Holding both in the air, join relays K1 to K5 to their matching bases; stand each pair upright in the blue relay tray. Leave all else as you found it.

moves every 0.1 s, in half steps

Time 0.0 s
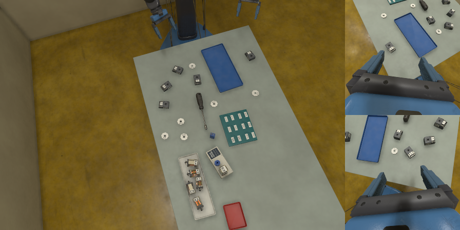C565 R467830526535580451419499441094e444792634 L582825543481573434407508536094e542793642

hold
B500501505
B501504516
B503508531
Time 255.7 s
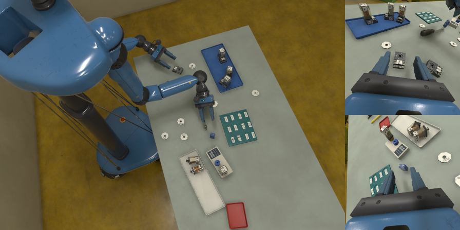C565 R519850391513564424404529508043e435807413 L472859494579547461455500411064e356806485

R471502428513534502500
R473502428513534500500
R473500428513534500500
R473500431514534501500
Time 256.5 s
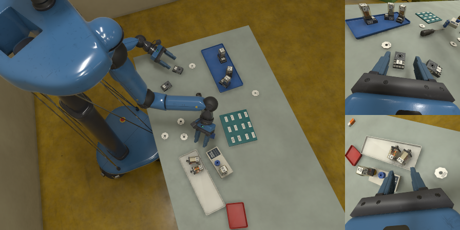C565 R508851361478578442420520557043e442806408 L472859494579547461455500411064e356806485

R473500431514534501500
R474500433514532501500
R477500433514532501500
R477502433513534500500
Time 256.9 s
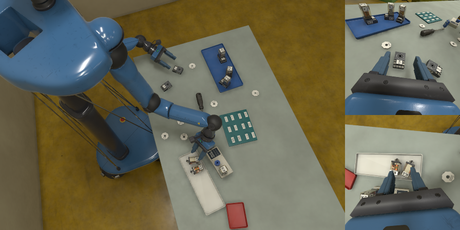C565 R502851344463584461440510579043e450804401 L472859494579547461455500411064e356806485

R477506433513534500500
R478512437513532502500
R485516445511528501500
R493518464508520501500
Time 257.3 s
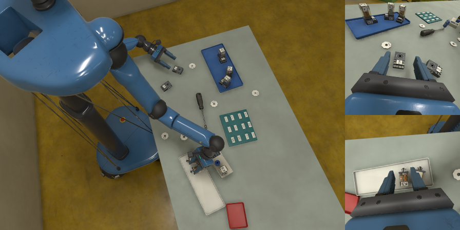C565 R498854332455586477458503591043e458799389 L472859494579547461455500411064e356806485

R497518484506512500500
R500512497503506500500
hold
hold
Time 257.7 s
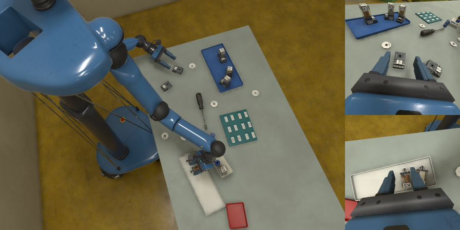C565 R498857330453587482464500593043e460797386 L472859494579547461455500411064e356806485

hold
hold
R501510502 L501508502
R501522504 L505516503
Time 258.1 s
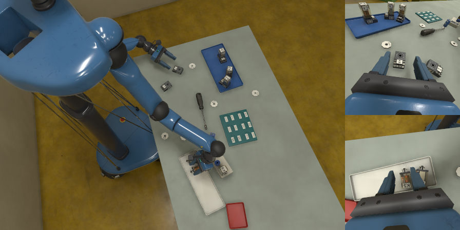C565 R498858330453587482464500593043e460797386 L472860494579547461455500411064e357806485

R505536506 L511528501499500498500
R509546508 L514538498
R511544507 L517538496
R510534502499500498500 L516536494
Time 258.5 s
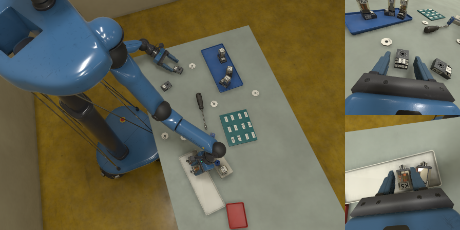C565 R500867332453587482464500593043e463796385 L475868494579546460455500411064e363805488

R506522500 L512530493
R501512502 L508520494
L505512496
L504506499
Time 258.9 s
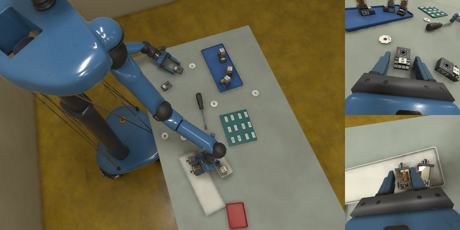C565 R501870332454587482464501593043e464795385 L477872492579546460455500411064e368804489

L502504499
L500502500
hold
R500500500500500500460 L500498500500500500460
R500500500500500500460 L500498500500500500460
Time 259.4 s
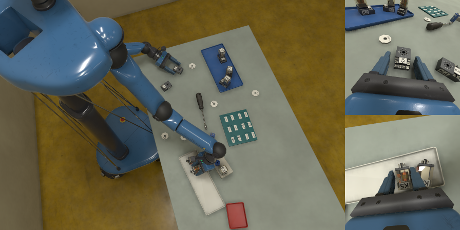C565 R501870332454587482464500593043e464795385 L477873492579547460455500411064e368803489

R500498500500500500460 L498500501500500500460
hold
R500500500500500500461 L500500500500500500460
L500500500500500500460
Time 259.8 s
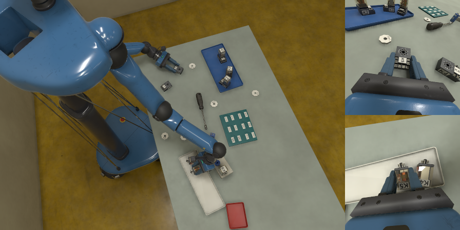C565 R501870332454587482464500593034e464795385 L477873493579547460455500411040e368803489

hold
hold
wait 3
R500490500 L499492498
R500476500 L499480498
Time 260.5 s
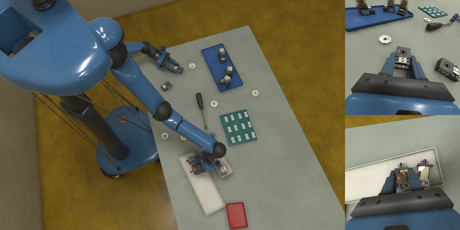C565 R501868332454587482464500593034e464796385 L477872492579547460455500411039e368804489

R499448498 L499464498498504501500
R500424503 L496450501495510504500
R510424515489494496500 L487446506491520505500
R523438530479488491500 L479452510487526506500
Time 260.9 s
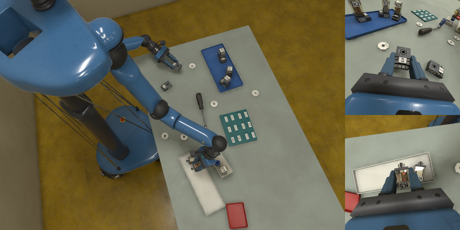C565 R502854334457587475461507592034e460798389 L475861493573547450446495416039e365804489

R531450555478484487500 L476456515486530509500
R536456577480480483500 L471456519486532509500
R535464588487478482500 L469458519486530509500
R532472594496478480500 L466460518486530509500
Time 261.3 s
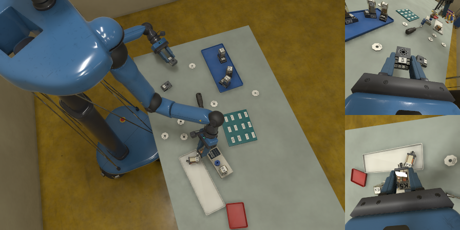C565 R510845351474588460450523583034e451803400 L469852497556545431430482431039e370802496

R529480599504478481500 L466458518486532509500
R527486603511476483500 L467456520486532509500
R525490607516474484500 L471456519486528509500
R522496610518474487500 L478460514488526507500
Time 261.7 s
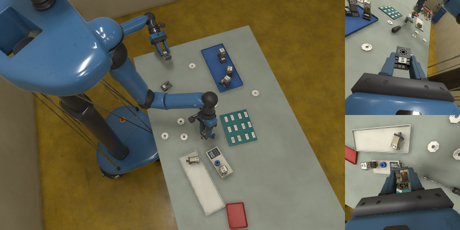C565 R515841374493593464438524575034e443806407 L462843501537541416418471450039e377797504

R519500612521474490500 L486468509491520505500
R516500612524474491500 L495478504494512502500
R510502612525472492500
R505502608526472494500 L500496497498502501500
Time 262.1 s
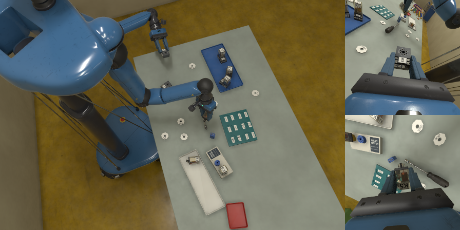C565 R518842399505598480425517564034e438807410 L461839502529538412415468458039e382794508

R499502611527472495500
R495502609529474497500
R491500607528474500500
R488500607527474501500
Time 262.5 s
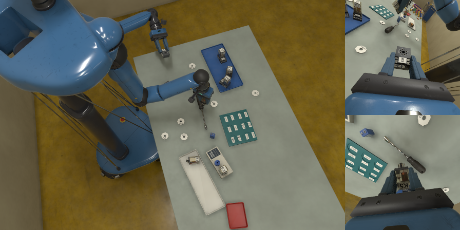C565 R516842422508600501413507550034e436807411 L461839501529538412415468458039e382793508

R481498605528474502500
R476496602528474502500
R472494600529474504500
R468494598528474505500
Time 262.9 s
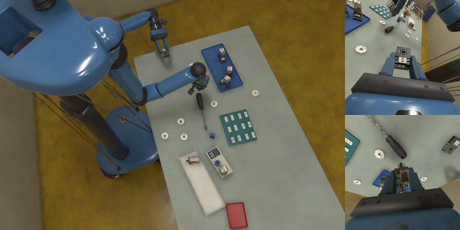C565 R511841442504598520406497534034e434807412 L461839501529538412415468458039e382793508

R463492596528474505500
R461490593529474507500
R457486591529474510500
R453484587529476510500
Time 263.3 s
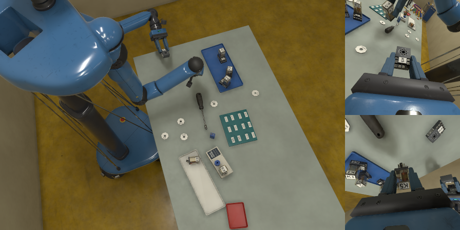C565 R501838464492591541402486511034e434807413 L461839501529538412415468458039e382793508

R450480584529476510500
R448478581529476512500
R444478576527476514500
R443476572527478514500
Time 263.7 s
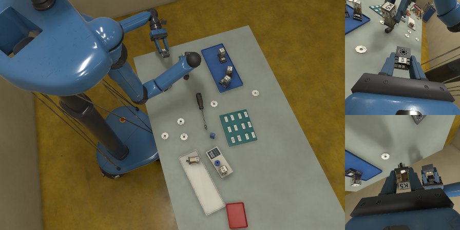C565 R488834481475580555403477490034e434807414 L461839501529538412415468458039e382793508

R439474567529478515500
R436474564529478515500
R438476557527480516500
R439480549524480516500
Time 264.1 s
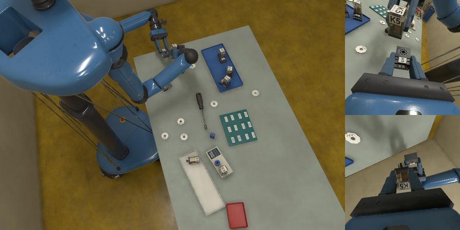C565 R475829494457564564410470469034e434807415 L461839501529538412415468458039e382793508

R447486537522484513500
R455492525517488511500
R468502514512492508500
R484506509
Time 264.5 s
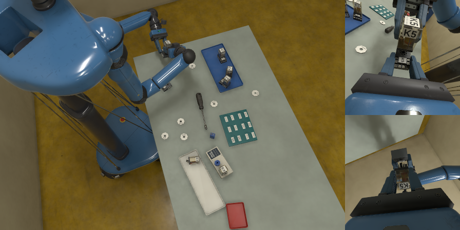C565 R466828499448554566415468459034e432807414 L461839501529538412415468458039e382793508

R494504502
hold
hold
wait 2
R500502497501500502500
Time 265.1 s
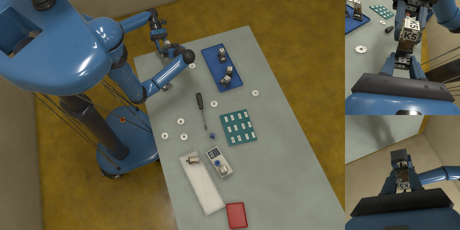C565 R466829499448553567415468459034e432807414 L461839501529538412415468458039e382793508

R499504496
R499506496
R497508497
R497508497
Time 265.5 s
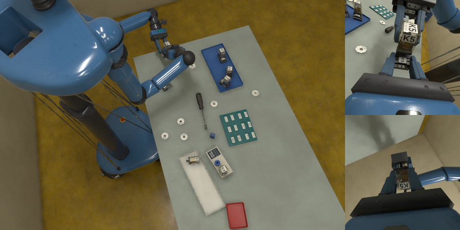C565 R465830499447553567415468459034e431807414 L461839501529538412415468458039e382793508

R497508497
hold
hold
R500500500500500500500
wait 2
R499502498 L500496500499500498500
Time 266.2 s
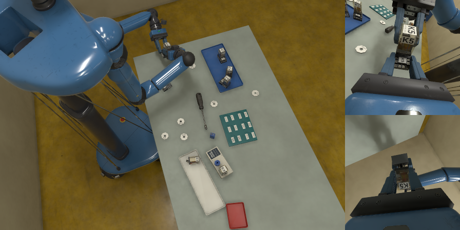C565 R465831498448553567415468459034e431807413 L461839501529538412415468458039e382793508

R496504498 L501494502
R495506497 L501492502499500498500
R495506497497498500500 L504492502497500497515
L504492502
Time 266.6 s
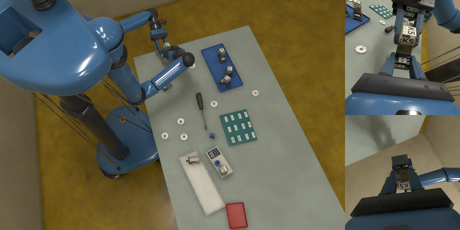C565 R465831498448552567415468459034e430807413 L461839501529538412415468458039e382793508

R495506497
hold
R499498498501500502500
R500496494508504506500 L498500491493496501500
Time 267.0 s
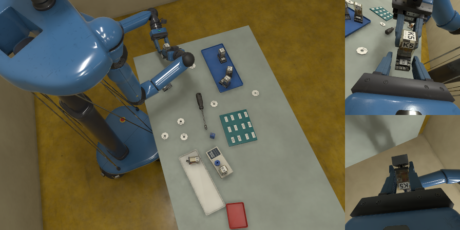C565 R464832498447553566415467458034e430807413 L461838502529537412415468458054e383793508

R499494490515506511500 L497502481486492499500
R498492486523508518500 L494506474479490497500
R499490483527508522500 L490506472476488497500
R499492483527508522500 L487508475473486496500
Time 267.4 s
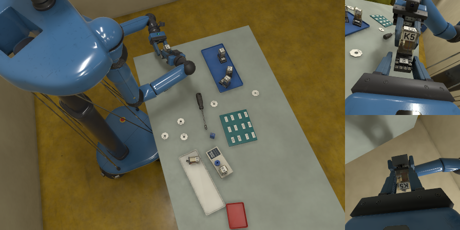C565 R464831495445535576417463458034e427807411 L460839497536523410417464457054e379796506

R496494483528508521500 L486510478475486495500
R496494485524508519500 L487510482479486497500
R498494491517506514500 L490506488485490497500
R498498494509504508500 L493504495492494496500
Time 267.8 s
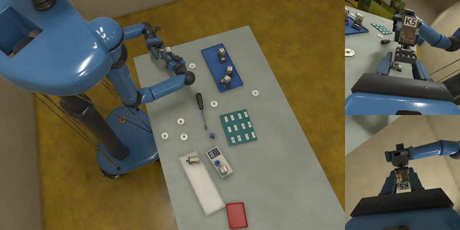C565 R464830492447513583420459456034e424807409 L458841493546508411420459456054e375798503

L496502498497498500500
hold
hold
R500498500
hold
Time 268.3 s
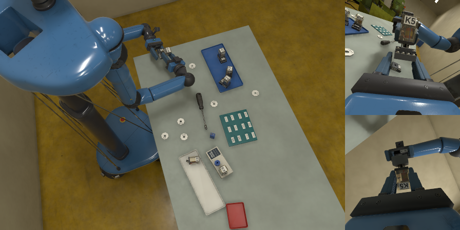C565 R464830491447512584420458456034e424807409 L457842493546506412421459455054e374799502

hold
L500500500500500500460
L500500500500500500460
L500498500500500500460
L500498500500500500460
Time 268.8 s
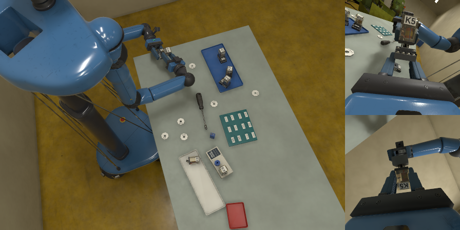C565 R464830491447512584420459456034e424807409 L457841493546507412421459455039e374799502

L500500500500500500490
L500500500500500500490
L500498500500500500490
R494504500500498500500 L506492500
R489510499497498500500 L508486501500498497500
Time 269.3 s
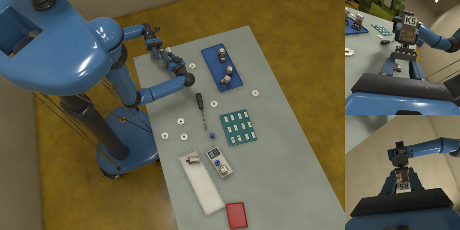C565 R464830492447511584420459456034e424807409 L457841493546507412421459455039e374799502

R483516499 L514480501499498496500
R480520498494496500500 L518476503496498495500
R477526498492494499500 L522470505496496493500
R472530498490492501500 L525466505
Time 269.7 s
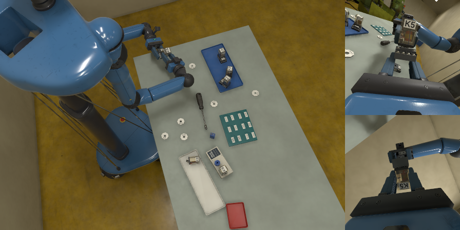C565 R463830491448511585420459456034e423807409 L458840493546507411420459456039e374799502

L525466505
L524470506
R482520500490494501500 L518480503495496494500
R488512502493494501500 L508490501495496497500
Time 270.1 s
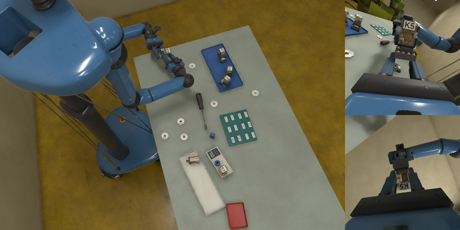C565 R463831491448511585420459456034e423807409 L458840493545507411420459456039e375798503

R496502501497496500500 L502498499499496498500
R501494502500498500500 L495506497500498500500
R504492502 L495508497
hold
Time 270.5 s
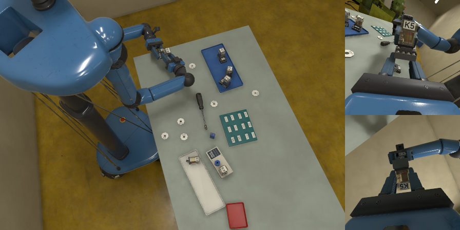C565 R463831492446513584421459455034e424807409 L458840493547506412421459455039e374799502

hold
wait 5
R503496500 L497504500500500500500
R500498500501500502500 L500500500500500500515
R500498500
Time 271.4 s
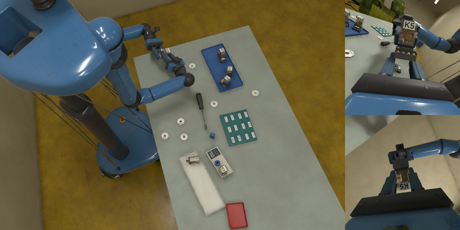C565 R463831492446512584421459455034e424807409 L458840493547506412421459455039e374799502

R499500498500500500500
hold
hold
R500498500
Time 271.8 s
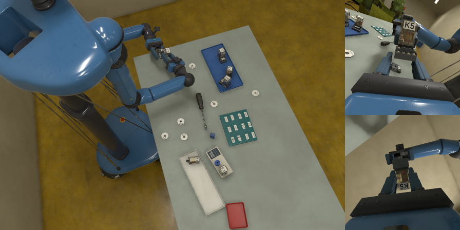C565 R463831491446512584421458455034e424807409 L458841493547506412421459455054e374799502

hold
R504492499 L494508502
R513482497 L487518503502500499493
R533472499497504497500 L481528505506506498500
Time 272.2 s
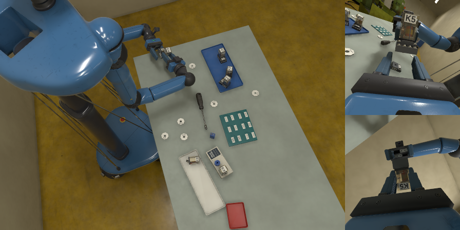C565 R464830491446513584421458455034e424807409 L457842493547506412421459455054e374799503

R555472503494510492500 L476534512513512497500
R577496516491518486500 L479532518519518495500
R591524530489522483500 L484524521525522492500
R595540535487524482500 L487518524528524492500
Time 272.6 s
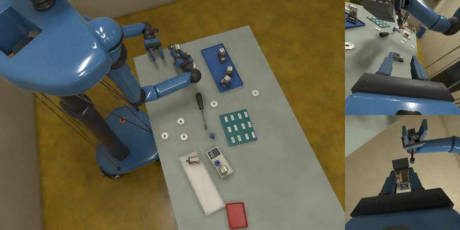C565 R480829495458523588413464468034e432807412 L452849496536517408414469461047e380794509

R593546536486524480500 L488516529529526494500
R591550536486526480500 L489512530530526493500
R591550536486526480500 L489512530529524491500
R591550536486526480500 L488512529528524492500
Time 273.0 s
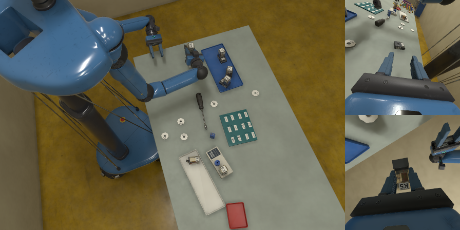C565 R501839503479536591404475488034e441806417 L449853503520536409406481472047e385790513

R592550535486524480500 L490510532528524492500
R591552533486524480500 L491510533528526492500
R587554531486526480500 L491510533528526492500
R573556525487524482500 L491510533528524492500
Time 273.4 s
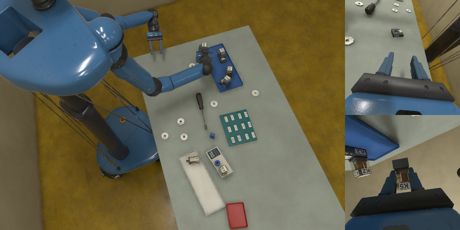C565 R521851511502547588401489508034e451803423 L447855510505554416401491488047e388787515

R557554518489520483500 L491508533528524492500
R535548510490514488500 L493506532528524492500
R517542504494510492500 L493506532528524492500
R506534500 L493508535528524492500
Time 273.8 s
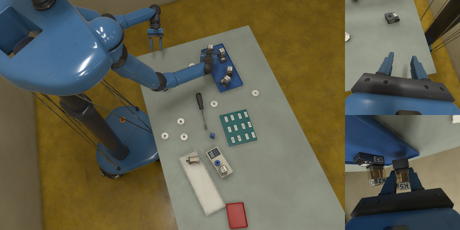C565 R530862514516552584402499519034e457800428 L445857518494570429400498505047e389786514

R500526500499502498500 L493508535528524492500
R500516500 L494506534528524492500
R497508500 L496506532525522492500
L497504524517516496500
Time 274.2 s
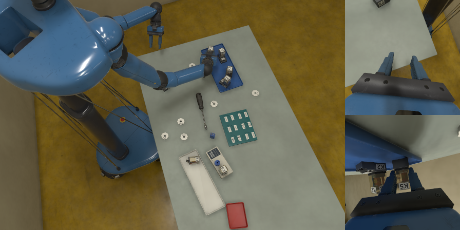C565 R530866514517552584402500520034e458800429 L444858525488582445402500521047e389788512

L496502514512510498500
L498500507
R500500500 L498500501502502499500
hold
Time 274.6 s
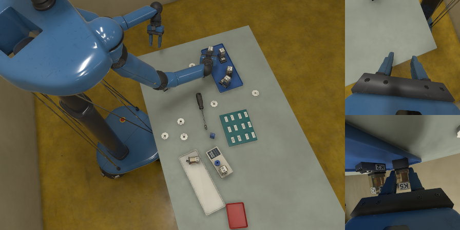C565 R530866515517552584402500520034e458800429 L444859528486586452404500528047e389788511

L500500500
R500500500500500500516
hold
hold
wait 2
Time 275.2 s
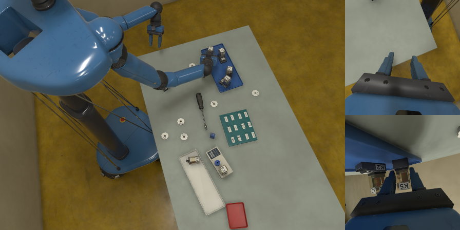C565 R530866515517552584402500520045e458799429 L444859528486586452404500528047e389788511

hold
hold
hold
R498490491
R495482481500500500514
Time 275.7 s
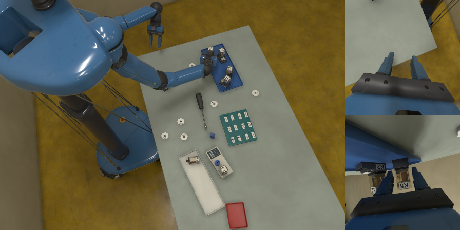C565 R530866514517552584402500520050e458800428 L444859528486586452404500528047e389788511

R487466463498504501500
R476454447498508501500
R451460436495516504500
R429472437491522505500
